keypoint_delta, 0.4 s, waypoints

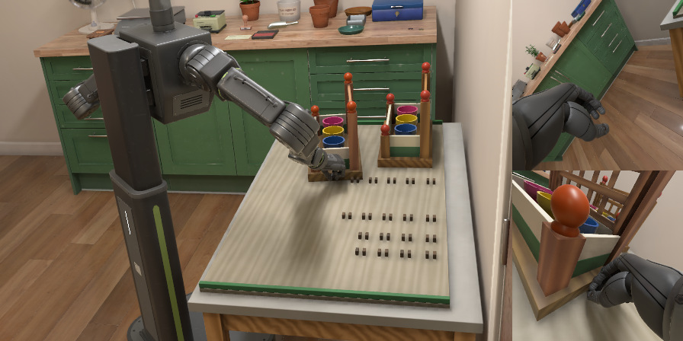R 149 874 1764, 4 94 35, 91 -18 37, 2, tips 13 30 105, 18 41 103, 5 48 105, -8 34 55, -18 33 50. L -403 769 2308, -2 100 2, -53 1 -85, 16, tips 12 -25 105, 20 -53 106, 5 -54 105, -8 -34 56, -18 -33 50. Base. Camera 910, -4 43 90, 99 10 0

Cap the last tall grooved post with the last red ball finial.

R500499528493502498504499503t500500500i504513504m500500500r500501500l500499499 L499501502503501504498501496t500500500i500500500m499500500r500500499l500500500 B500500501
